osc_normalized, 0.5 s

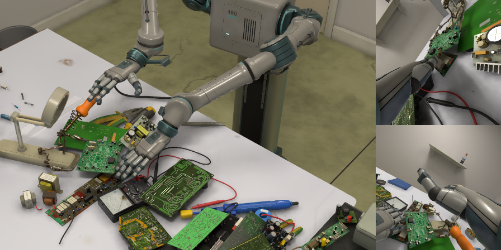R 703 -122 917, 47 6 -88, 86 -27 44, 61, tips 104 63 58, 26 135 98, 4 143 104, -13 91 119, -33 112 90. L 735 -3 731, 19 9 -98, -88 46 -13, 27, tips 55 -104 74, 27 -141 91, 5 -150 97, -17 -141 92, -40 -121 81. Camera 1814 751 2033, -66 -38 -65, -50 86 1

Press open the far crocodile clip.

[0.595, 0.112, -0.435, -0.003, -0.031, -0.170, -0.33, 0.007, -0.007, 0.001, 0.000, 0.000, 0.000, 0.000, 0.000, 0.000, 0.000, 0.000, 0.000, 0.000, 0.000, 0.000, 0.027, 0.003, -0.003, -0.006, -0.007, -0.016, 0.43, 0.000, 0.000, 0.000, -0.006, 0.005, 0.007, 0.000, 0.000, 0.000, 0.000, 0.000, 0.000, 0.000, 0.000, 0.000]
